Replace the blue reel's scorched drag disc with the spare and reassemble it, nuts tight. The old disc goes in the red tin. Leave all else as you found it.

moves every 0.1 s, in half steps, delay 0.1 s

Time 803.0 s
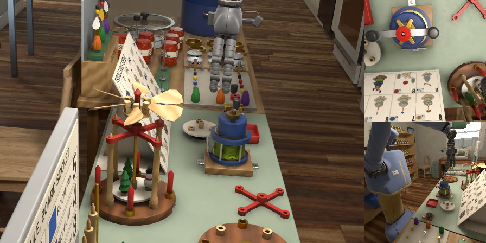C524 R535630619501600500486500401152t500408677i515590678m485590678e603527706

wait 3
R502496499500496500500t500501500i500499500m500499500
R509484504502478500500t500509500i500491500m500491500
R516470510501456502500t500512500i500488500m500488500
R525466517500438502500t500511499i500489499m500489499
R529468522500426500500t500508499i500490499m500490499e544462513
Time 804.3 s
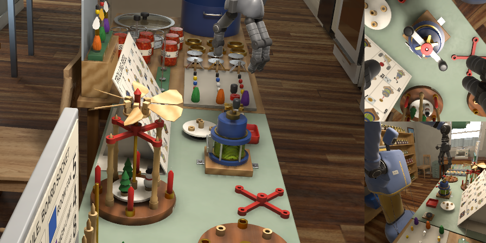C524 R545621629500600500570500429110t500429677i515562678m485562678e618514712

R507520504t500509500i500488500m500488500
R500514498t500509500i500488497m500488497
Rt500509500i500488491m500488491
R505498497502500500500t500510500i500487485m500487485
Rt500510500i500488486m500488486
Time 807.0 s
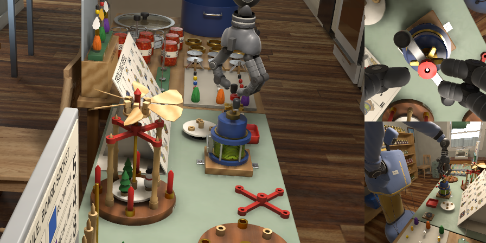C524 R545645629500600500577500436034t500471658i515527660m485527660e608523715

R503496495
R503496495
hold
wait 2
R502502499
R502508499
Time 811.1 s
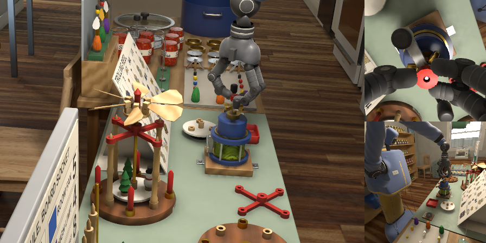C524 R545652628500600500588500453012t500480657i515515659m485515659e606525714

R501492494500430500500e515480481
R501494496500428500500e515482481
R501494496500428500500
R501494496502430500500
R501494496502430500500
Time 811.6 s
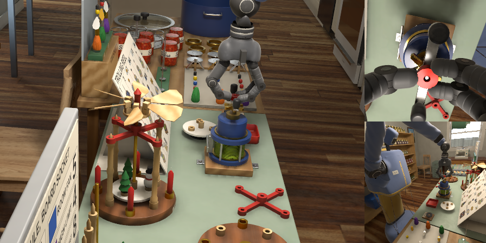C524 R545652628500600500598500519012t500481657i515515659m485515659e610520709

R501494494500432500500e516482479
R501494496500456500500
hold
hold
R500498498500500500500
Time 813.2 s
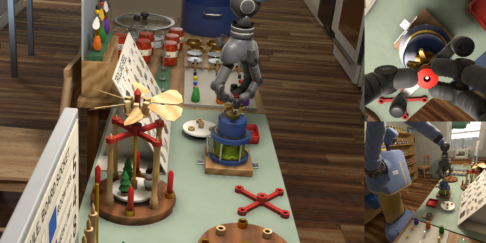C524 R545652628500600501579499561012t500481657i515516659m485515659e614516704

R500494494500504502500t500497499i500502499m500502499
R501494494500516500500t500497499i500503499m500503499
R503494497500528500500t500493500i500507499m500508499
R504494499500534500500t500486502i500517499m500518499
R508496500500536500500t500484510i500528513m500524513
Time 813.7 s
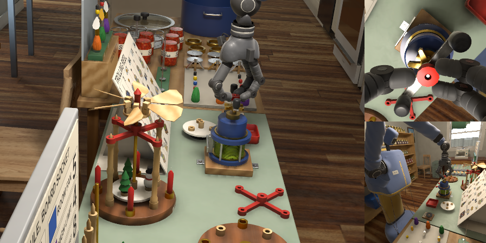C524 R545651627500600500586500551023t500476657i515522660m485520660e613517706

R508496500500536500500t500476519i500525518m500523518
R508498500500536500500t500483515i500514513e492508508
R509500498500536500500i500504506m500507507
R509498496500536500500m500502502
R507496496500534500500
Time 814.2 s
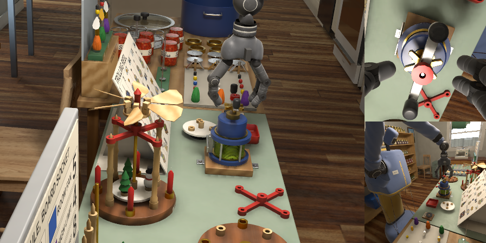C524 R547650628500600500598500519079t500449677i515551677m485550677e612519709

R507492496500534500500
R507490496500536500500
R508490494500536500500
R508490494500536500500e496506501
R506490491500534500500
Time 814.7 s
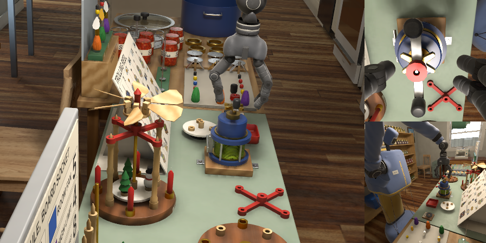C524 R548649627500600500599500485080t500448676i515551678m485550678e610521713

R506490491500534500500
R506490491500536500500
R504492491500536500500
R505494489500534500500
R507496487500534500500
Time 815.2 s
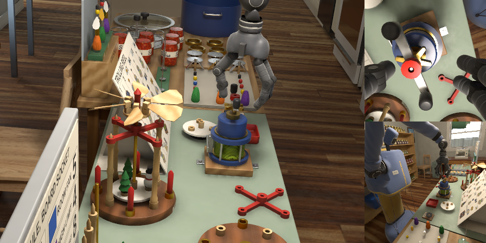C524 R550647625500600500588500453080t500448676i515551678m485550678e609523714

R509496480500532500500e490506489
R505496464500520500500
R502496451
R515496450
R533496461
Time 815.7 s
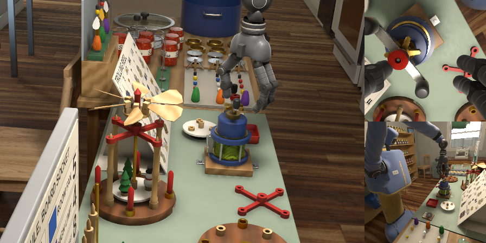C524 R550646618500600500576500435083t500445676i515551678m485550678e606524709

R547498487500500500500t500504501
R548498514
R536498536e515494537
R519500548t500499500
R493498544t500497500
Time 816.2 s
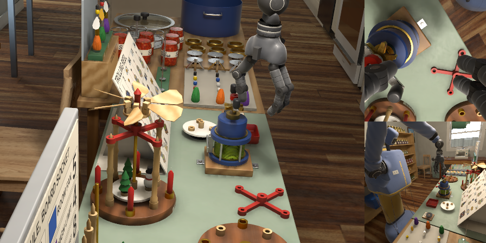C524 R560646617499600500576501435077t500451677i515551678m485550678e608523712

R471498532t500495500
R454498509t500493500
R450498485t500490500
R458498456t500490500
R479502443e484504449
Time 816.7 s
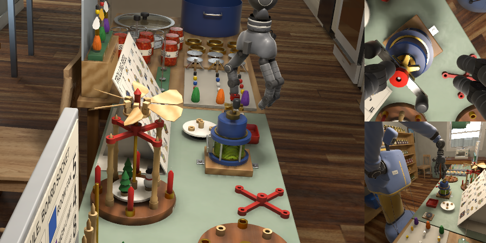C524 R553646624500600500574500433082t500446677i515551678m485550678e607524715

R509498449t500502500
R534494465t500504500
R546496491t500504500
R546498514t500504500
R538500537t500503500
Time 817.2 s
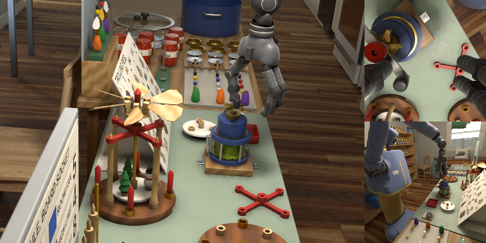C524 R556646613499600500576500435082t500446676i515551678m485550678e606524708

R519500548
R492500546e507500531
R469500533t500495501
R455498507t500493501
R450500487t500491501
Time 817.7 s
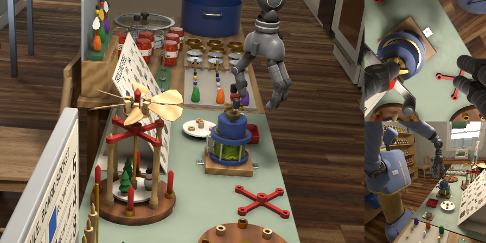C524 R559646624500600500576500435073t500455676i515551678m485550678e609523717

R462500478t500491500
hold
R501496494t500501500
Rt500502500
R501496496t500504500
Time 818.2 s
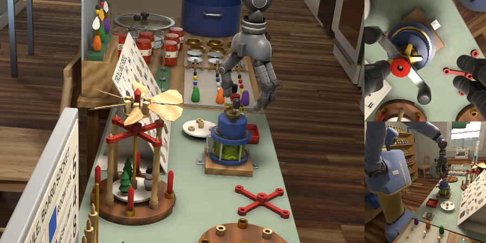C524 R551646622500600500575500434085t500443677i515551678m485550678e607524713

R496498476t500505500
R494498457t500505500
R512498454t500506500
R532498463t500507500e499498479
R544498489t500507500e508494500
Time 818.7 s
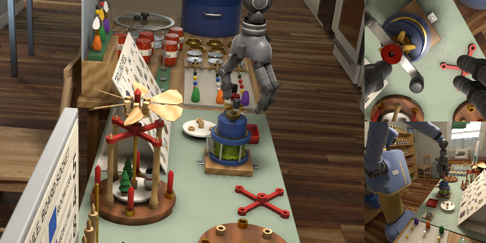C524 R551646616500600500576500435084t500445677i515551678m485550678e605525708

R548498512
R539498535
R517498546t500499500
R491498543t500497500
R469500531t500494500
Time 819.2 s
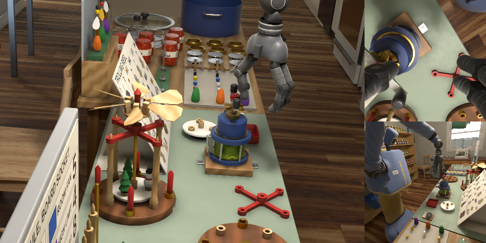C524 R561646620499600500576500435074t500454677i515551678m485550678e608523715

R457498506t500493500
R453498482t500492500e486504465
R462498455t500495500
R483498444
R510498451t500502500
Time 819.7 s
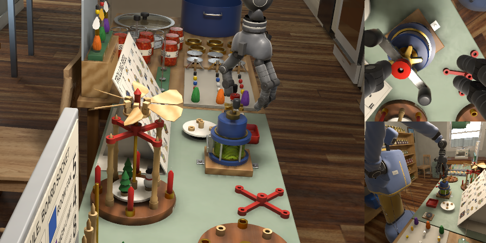C524 R551646621500600500575500434085t500443676i515551678m485550678e606524712

R534496465t500504500
R546498489t500504500
R548498512t500505500
R540498537t500504500e516494535
R521500549
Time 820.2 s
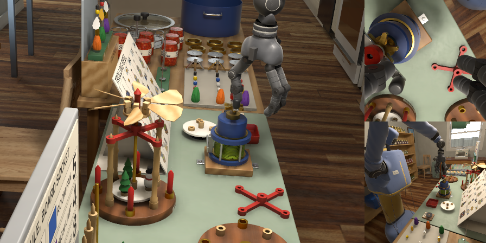C524 R558646614499600500577501436078t500450676i515551678m485550678e606524710

R492500546t500498500
R469500533t500495501
R455498507
R453498482t500493501
R464500456t500496500
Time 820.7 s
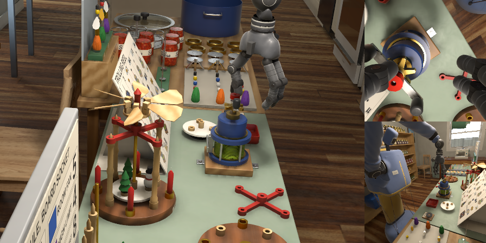C524 R556646625500600500575500434079t500449677i515551678m485550678e608524717

R483500446e484502448
R510496451t500503500
R532494465t500505500
R544498489t500505499
R547498512500500500500t500506499
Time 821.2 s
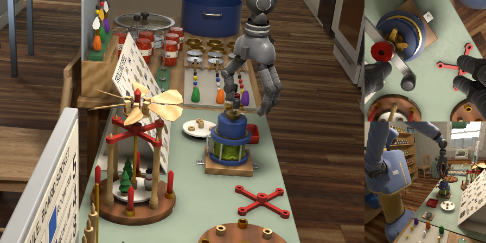C524 R553646614500600500576500435085t500444677i515551678m485550678e605524707

R540498537
R521498549
R492500546t500497501
R469500533t500495501e500504515
R455500507t500494501e493504488
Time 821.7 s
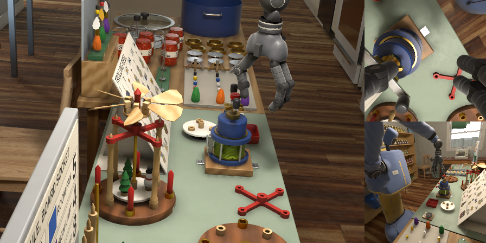C524 R560646622499600500576500435075t500453676i515551678m485550678e608524717

R453498482t500493501
R461500457t500497500
R481500446
R510498451t500503500
R534496465t500504500
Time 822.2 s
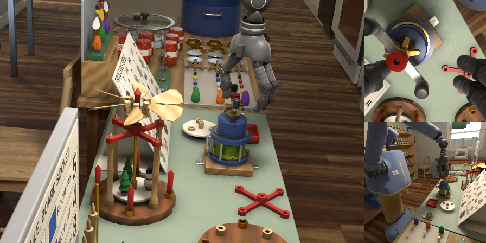C524 R550646618501600500575500434085t500443677i515551678m485550678e605525709

R546496489t500504500
R547498512e512492524
R536498536t500502500
R519498546t500498500
R491500543
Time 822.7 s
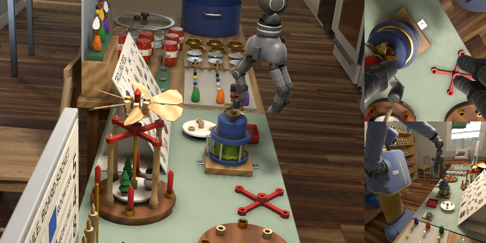C524 R560646617499600500576501435077t500451677i515551678m485550678e608523712

R467500533t500496500
R452498510
R449498491t500496500
R466500487t500499500
R489498493
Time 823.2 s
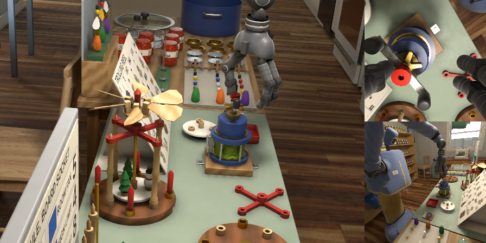C524 R552646624500600500576500434081t500447677i515551678m485550678e607525715

Rt500501500
hold
hold
hold
R498500500t500505499i500495499m500495498e501498496
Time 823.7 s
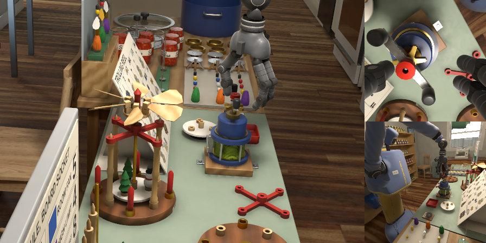C524 R551646624500600500576500435081t500447677i515551678m485550678e606525714

R495502503
R495502503t500505498i500495498m500495497
R497502503t500507493i500494493m500494493
R497502503t500506493i500495493m500495493
R498502501t500505493i500496493m500496493
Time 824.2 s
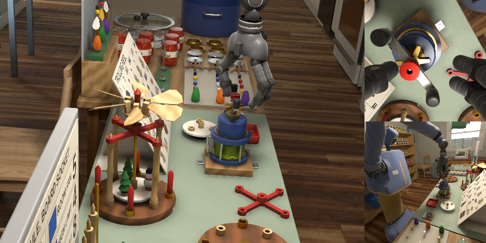C524 R549647625500600500576500435066t500455673i515544675m485543674e606525714

R496504501t500504493i500496493m500496493
R496504501i500496493m500496493
R498506501i500496493m500496494
R498506501t500501497i500496495m500496496
R498506501t500502496i500496497m500496498
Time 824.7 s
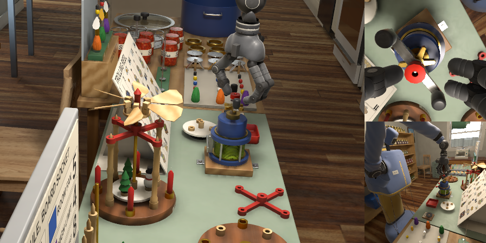C524 R548649626500600500576500435051t500462663i515536663m485535662e605526715

R498506501t500503496i500496499m500496499
R498504501t500503498i500495500m500495500
R498502501t500504499i500495500m500495500
R498500501i500495500m500495500
R496498501t500503500i500495500m500495500
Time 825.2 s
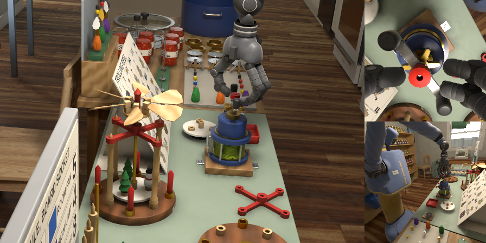C524 R547650627500600500576500435040t500466658i515529660m485528660e604527715

R496498501t500506500i500495500m500495500
R498498501i500495500m500495500
R498498501t500505500i500495500m500495500
R498498501t500504500i500495500m500495500
Rt500504500i500495500m500495500
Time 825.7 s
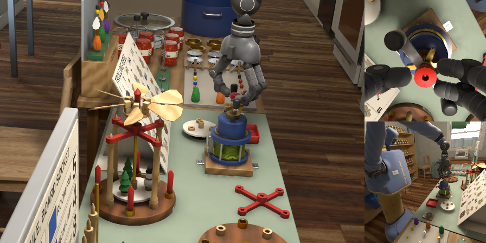C524 R545650628500600500576500435026t500473658i515522660m485521660e604527716

Rt500504500i500495500m500495500
R502498499t500504500i500501500m500495500
Rt500505500i500501500m500499500
Rt500501499i500498499m500499499
Rt500504497i500493497m500496497
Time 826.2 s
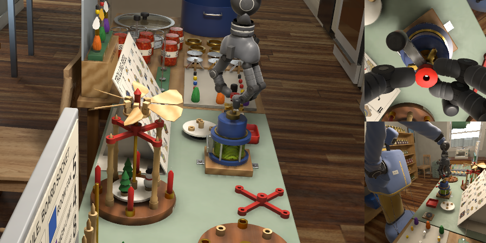C524 R545651628500600500576500435017t500478659i515519660m485516661e604527716

Rt500505496i500492496m500493496
R502498499500496500500i500493497m500494497
R500496498500484500500t500506498i500493498m500494498
R500496498502470500500
R500496498502464500500t500507497i500493497m500494498
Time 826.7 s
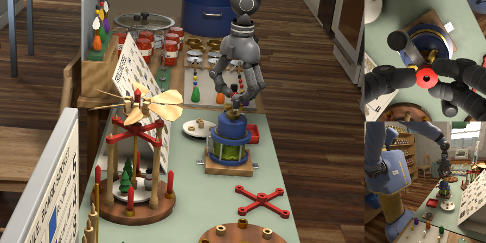C524 R545651628500600500579500439014t500479658i515517660m485515659e605527716

R501496496500466500500t500508496i500492496m500493497e509490490
R500496498500478500500t500509496i500491496m500492497
Rm500492496
Rt500508496
hold
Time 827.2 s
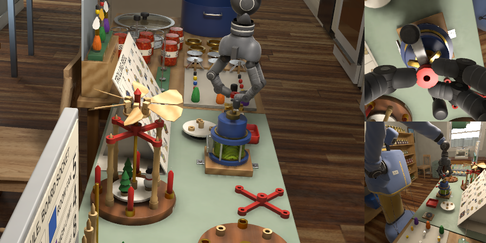C524 R545650628500600500591500459013t500480658i515517660m485514660e607525713

R502496499
R502484499
R501470496
R501452496
R501442490500502500500
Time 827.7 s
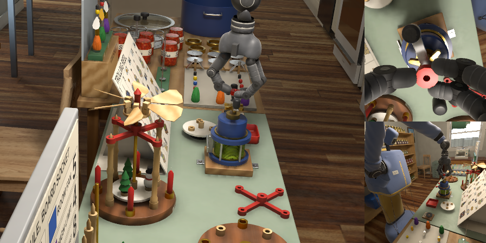C524 R545647628500600500591500459013t500480658i515516660m485514660e608523714

R492440467500512500500
R480450441500522500500e494492443
R469482420500532500500t500507496i500492496m500493497e471508427
R467514411500538500500
R469546420500540500500
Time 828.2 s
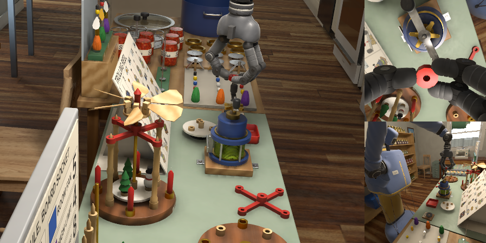C524 R541635617500600500584500445013t500480658i515516660m485514660e608520703

R476566432500540502500
R482580448500542502500
R486588457500540502500e443568471
R490594465500532502500e448568476
R492598473500524502500e451568483
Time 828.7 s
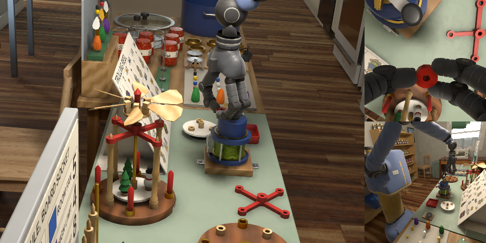C524 R534654600501600501557500418013t500479658i515516660m485514660e593536690

R493598480500514502500e454566486
R496598484e458562487
R499598489e461562490
R500594492e465562493
R501584496e470556494
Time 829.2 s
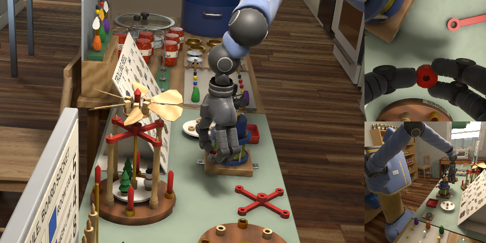C524 R532681595500600501547501412013t500479658i515516660m485514660e581553685

R500566498e478544496
R500546498e484534498
R502530499e488524499
R502512499e494512500
R502502499e498506501
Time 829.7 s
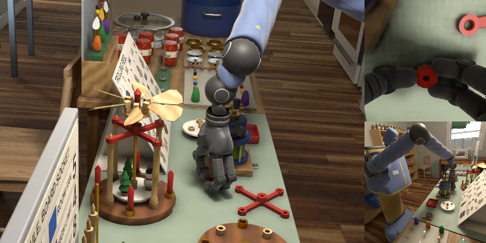C524 R531699595500600501547501412013t500479658i515516660m485514660e576563683

hold
hold
hold
R502502499
R502504499
R500506498
